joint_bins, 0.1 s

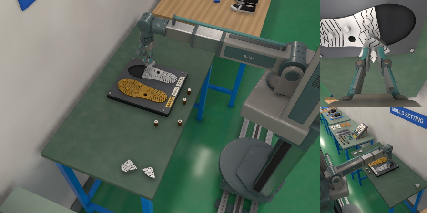R joints -16 93 104 104 -1 -93 -85, 693 177 959, 0 -1 -100, 98 19 0, 13. Torso joints 659. Base. Camera -13 1063 2009, 36 -50 -79, -82 -58 -1

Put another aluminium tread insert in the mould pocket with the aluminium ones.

125 127 131 131 128 129 103 1 128 128 128 128
